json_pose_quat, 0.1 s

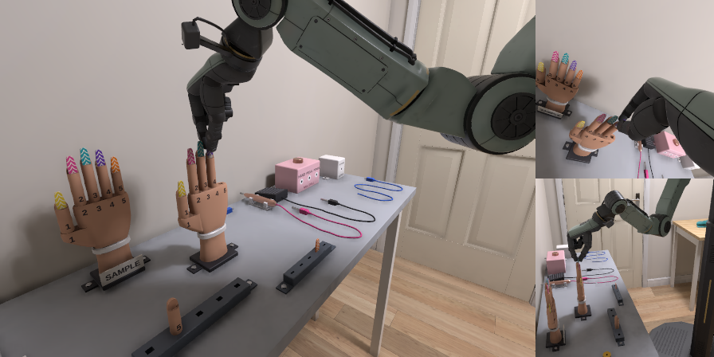R 363 614 254, 13 6 -99, 90 41 15, 0, tips 20 48 147, 22 63 150, 8 54 76, -13 51 68. Base. Camera -157 622 349, 92 -21 -32, -23 -97 -2
{"arm": {"position": [0.363, 0.614, 0.254], "rotation": [0.039, 0.540, 0.838, 0.063], "gripper": 0.000, "thumb": [0.020, 0.048, 0.147], "index": [0.022, 0.063, 0.150], "middle": [0.008, 0.054, 0.076], "ring": [-0.013, 0.051, 0.068]}, "base": [0.000, 0.000, 0.000]}

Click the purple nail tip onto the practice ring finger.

{"arm": {"position": [0.363, 0.614, 0.245], "rotation": [0.039, 0.540, 0.839, 0.060], "gripper": 0.001, "thumb": [0.023, 0.070, 0.139], "index": [0.026, 0.041, 0.139], "middle": [0.008, 0.053, 0.076], "ring": [-0.013, 0.050, 0.068]}}
